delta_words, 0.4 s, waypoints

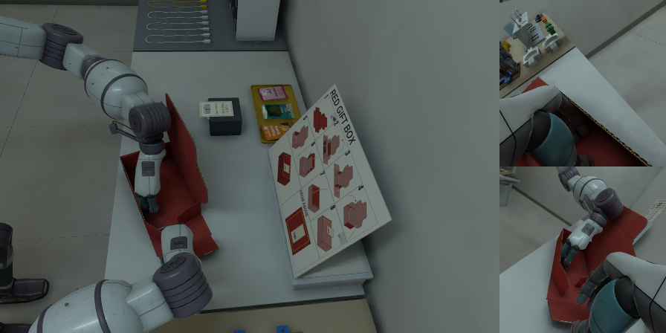R -107 836 386, -3 99 14, -13 -14 98, 26, tips 21 35 153, 30 81 155, 6 81 155. L -221 924 624, -3 98 20, -9 -20 98, 32, tips 21 -32 154, 30 -86 155, 6 -84 154. Base. Camera 953, 6 77 63, 100 -8 0

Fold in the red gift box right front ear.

R right 84 down 12 away 55 tipnear 8 ccw 2 tipright 1 open 1i500500500 L down 7 tipaway 1 open 6t500500500i501489501m500500500 B500500500
